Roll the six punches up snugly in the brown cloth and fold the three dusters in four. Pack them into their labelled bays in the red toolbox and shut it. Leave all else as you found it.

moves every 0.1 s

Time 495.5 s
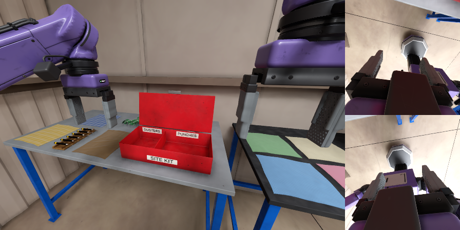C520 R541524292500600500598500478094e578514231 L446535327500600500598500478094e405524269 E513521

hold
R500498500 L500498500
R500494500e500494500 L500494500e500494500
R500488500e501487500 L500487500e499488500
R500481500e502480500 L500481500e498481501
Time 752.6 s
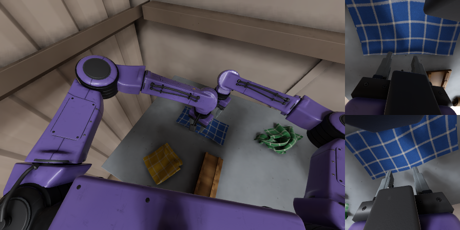C556 R552637347494600492423501564050e607570285 L530638325502600503577501436050e451553316 E509556

R490505508499486502500 L509505496500486499500
R492504506499489501500 L507503496500488499500
R494502504500492501500 L505502497500492500500e505501499
R496501503500495500500 L503501498500495500500
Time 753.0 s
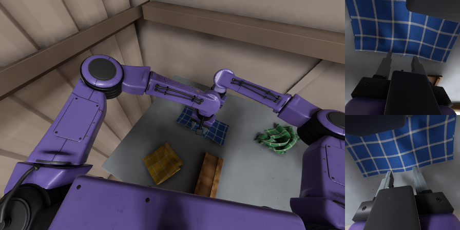C556 R549639349494599490415500553050e603572288 L533639324502600503585500447050e455552315 E509556

hold
hold
hold
R501502501501500500500 L500501499
R501505502502500500500
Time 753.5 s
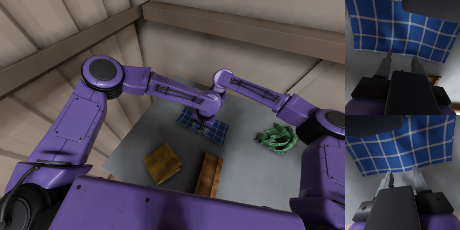C556 R549639350494599490414500551050e602572289 L533639324502600503586500448050e455552315 E509556

R502510503503500499500 L499502499
R502514503504500497500 L499502499
R502515503504500497500e500510499 L498503498
R501514502504500497500e501510498 L499503498
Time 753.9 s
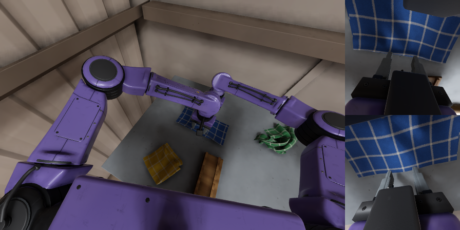C556 R549643351496600494414500551050e602574289 L533640323502600503586500448050e455552316 E509556

R501511501504500498500e502506498 L499502498
R500509500 L500502499
R500506499502500499500 L499501499
R499504499 L499502499
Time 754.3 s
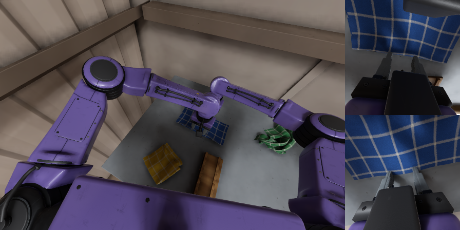C556 R550647351499600498414500551050e602576288 L533641323502600503586500448050e455553316 E509556

R498502497 L499502499
R497501495 L499502499
R496500494
R497500495 L500501499
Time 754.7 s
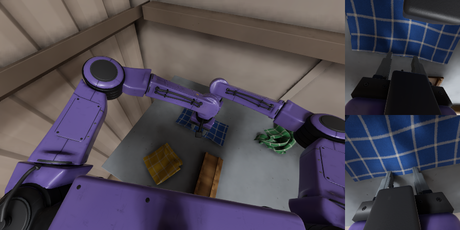C556 R549648349499600498414500551050e603576288 L532642323502600503586500448050e455553316 E509556

R498500496
R498500498
R499500499
hold
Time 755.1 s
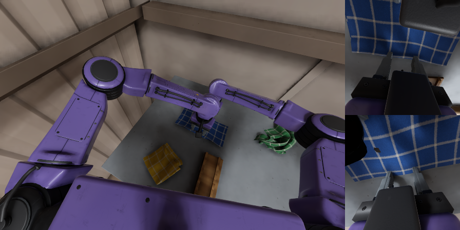C556 R548648349499600498414500551050e603576288 L533642322502600503586500448050e455553316 E509556

hold
R500499499 L499500499501500500500
R500498499 L499501499
R499495499 L499503498502500499500
R499494499499500501500 L499505498502500498500
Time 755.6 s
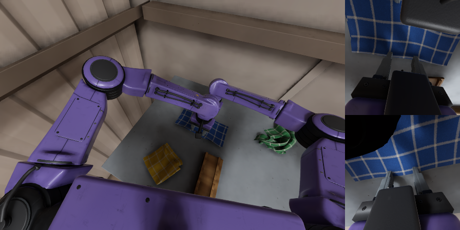C556 R548647348499600498414500551050e603576288 L532642322502600504586500448050e455553316 E509556

R498495496 L499506498502500498500
R497498494 L499506500
R496500493 L499507500
R496501495 L500508500
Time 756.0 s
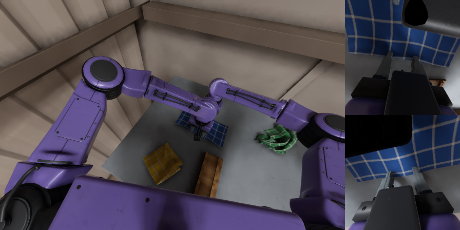C556 R547646347498600498414500551050e604575287 L532644322504600506586500448050e454553316 E509556

R498503497 L500509500
R499505498 L500508500e501507501
R500506499 L500507500e500506501
R500504500 L500505500e500505501
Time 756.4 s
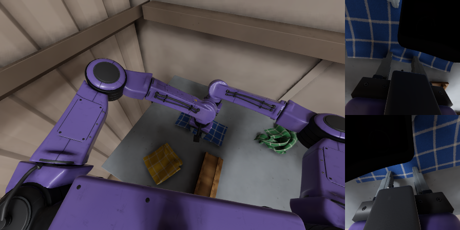C556 R547647346498600497414500551050e604575287 L532647322504600506586500448050e455555316 E509556

hold
hold
hold
R500501500
hold
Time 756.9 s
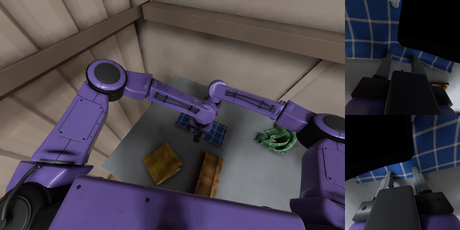C556 R547648346498600497414500551050e604575287 L532648322504600506586500448050e455555316 E509556

R499501500500500500497 L500501500500500500497
hold
R500501500500500500497 L500501500500500500497
hold
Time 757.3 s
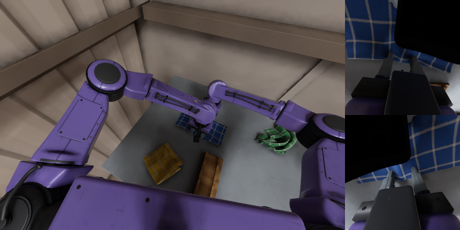C556 R546648346498600497414500551044e604575287 L532648322504600506586500448044e455555316 E509556

R500501500500500500497 L500501500500500500497
hold
R500501500500500500497 L500501500500500500497
hold
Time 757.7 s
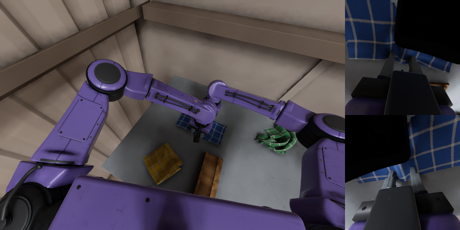C556 R546648346498600497414500551038e604575287 L532648322504600506586500448038e455555316 E509556

R500501500500500500497 L500501500500500500497
hold
R500501500500500500497 L500501500500500500497
hold
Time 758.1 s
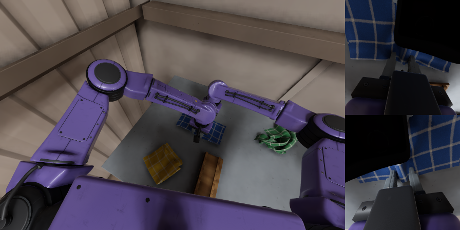C556 R546648346498600498414500551032e604575287 L532648322504600506586500448033e455555316 E509556

R500501500500500500497 L500501500500500500497
hold
R500501500500500500497 L500501500500500500497
hold
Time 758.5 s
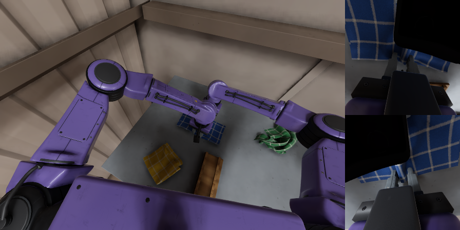C556 R546648346498600498414500551027e604575287 L532648322504600506586500449027e455555316 E509556

R500501500500500500497 L500501500500500500497
hold
R501501500500500500497 L500501500500500500497
hold
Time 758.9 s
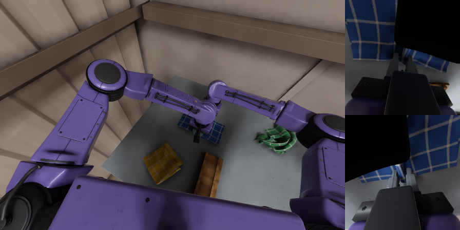C556 R546648346498600498414500551021e604575287 L532648322504600506586500449021e455555316 E509556

R500501500500500500497 L500501500500500500497
hold
R500501501499500500497 L500501500500500500497
hold
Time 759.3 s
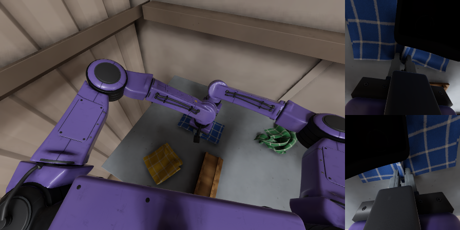C556 R546648346498600497414500551016e604575288 L532648322503600507586500449016e455555316 E509556

R500501500500500500497 L500501501500500500497
hold
R501501500500500500497 L500501500500500500497
hold
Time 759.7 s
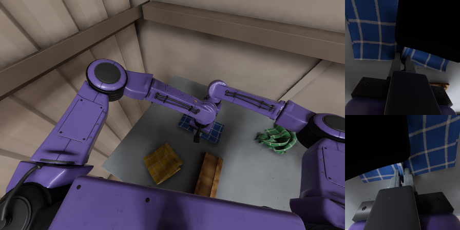C556 R546648346498600497414500551012e604575288 L532648322504600507586500449014e455555316 E509556

R500501500500500500497 L500501500500500500497
hold
L500501500499500500497
hold
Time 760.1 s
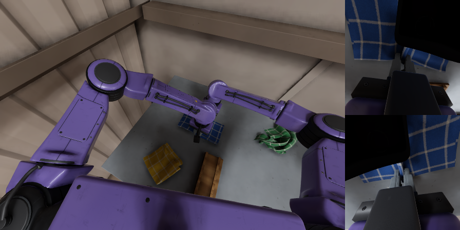C556 R546648346498600497414500551012e604575287 L532648322503600506586500449013e455555316 E509556

L500501500500500500497
hold
hold
R501500500500500500497 L500500500500500500496
R500499501500500500505 L500499501
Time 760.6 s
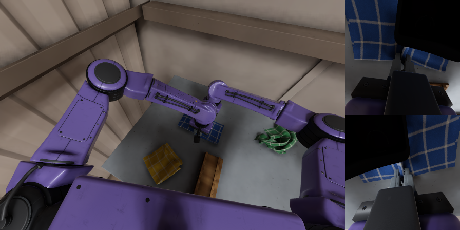C556 R546648346498600497414500551012e604575287 L532648322503600507586500449013e455555316 E509556

hold
hold
R500500500
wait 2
R500499500 L499499500
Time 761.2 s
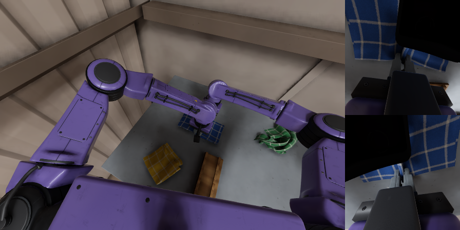C556 R546647346498600497414500551012e604575287 L532647322504600506586500449013e455555316 E509556

R499497501 L498497500
R497493501 L497494501
R496490502e497500502 L496490502
R494486503499500500500 L495486503e491493500
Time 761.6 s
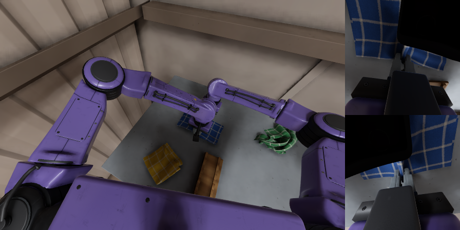C556 R545645346498600497414500551012e603575288 L531646322504600507586500449012e454554316 E509556

R494484504 L494483504e489494500
R493483504 L493483504499500500505e488495500
R492482504 L492482505
R493484504 L493484503
